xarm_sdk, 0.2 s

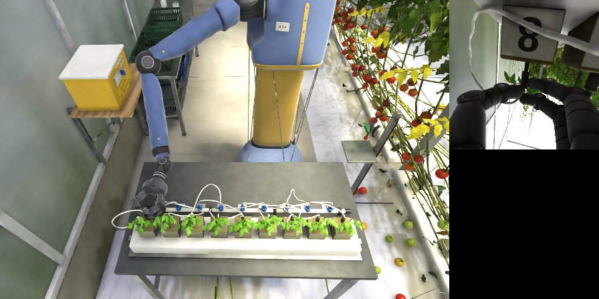R 992 -637 982, 99 -11 -1, 11 99 -7, 0, tips 0 -13 158, 15 14 160, -15 2 159. Base. Camera 1513 -217 2056, -64 -8 -77, -7 100 -4
arm.set_servo_cartesian([992.0, -637.0, 982.0, -96.0, 85.8, -102.1])
arm.set_gripper_position(0)
arm.move_thumb(0.0, -13.1, 157.7)
arm.move_index(15.2, 13.6, 160.4)
arm.move_middle(-15.2, 2.2, 159.2)
base.move(0.0, 0.0, 0.0)

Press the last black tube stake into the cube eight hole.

arm.set_servo_cartesian([990.0, -635.7, 959.0, -99.9, 85.6, -106.0])
arm.move_thumb(0.0, 11.0, 139.7)
arm.move_index(15.2, -9.4, 146.4)
arm.move_middle(-15.2, -16.8, 145.2)
base.move(0.0, 0.1, 0.0)
